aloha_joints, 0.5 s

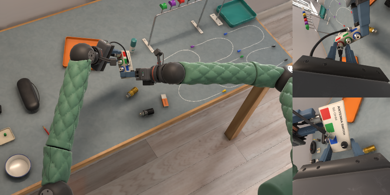R joints 72 44 -74 112 -137 52 87, 859 -60 949, 69 45 -56, 7 -81 -58, 55. L joints 68 25 -53 82 98 -69 62, 923 -36 1013, 7 -81 -58, -25 55 -80, 27. Torso joints 588. Camera 75 701 2396, 37 -43 -82, -58 -80 16
[1.182, 0.436, -0.920, 1.438, 1.707, -1.200, 1.082, 0.24, 1.252, 0.764, -1.299, 1.959, -2.384, 0.900, 1.525, 0.50, 0.588]

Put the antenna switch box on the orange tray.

[1.214, 0.456, -0.980, 1.436, 1.751, -1.162, 2.174, 0.24, 1.248, 0.766, -1.297, 1.962, -2.396, 0.893, 1.528, 0.41, 0.589]
